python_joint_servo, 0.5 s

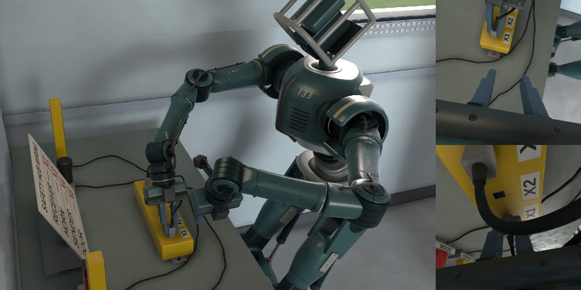R joints 91 -6 -111 51 -54 52 134, 540 148 892, 0 49 -87, -100 0 0, 17. L joints 87 61 -77 88 -66 87 119, 489 279 1021, 0 -48 -87, -100 -1 1, 38. Torso joints 379. Base. Camera 848 1159 1775, -34 -79 -50, -93 36 5
right.servo_j([1.584, -0.103, -1.946, 0.886, -0.939, 0.900, 2.346])
right.gripper.move(0.017)
left.servo_j([1.519, 1.072, -1.346, 1.535, -1.152, 1.514, 2.071])
left.gripper.move(0.038)
torso.move(0.379)
base.move(0.000, 0.000, 0.000)

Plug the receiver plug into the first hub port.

right.servo_j([1.585, -0.110, -1.948, 0.876, -0.938, 0.913, 2.348])
right.gripper.move(0.037)
